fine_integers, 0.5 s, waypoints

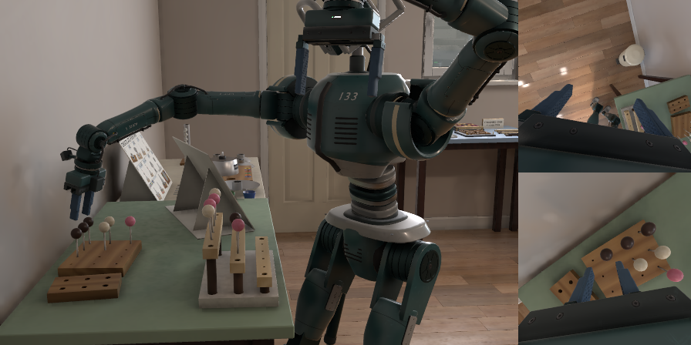R 603 -442 156, 14 -22 -96, -84 -55 0, 40. L 451 352 508, 20 8 -98, 42 -91 1, 110. Base. Camera 1102 1010 567, -59 -78 -21, -80 60 -2
60295,-44234,15597,26300,-14262,3510,4009,45136,35169,50801,-30128,-6688,-3284,11000,0,0,0

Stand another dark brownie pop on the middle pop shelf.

61173,-46611,13636,26490,-13929,3668,4009,45133,35172,50791,-30127,-6691,-3277,11000,-23,2,-1
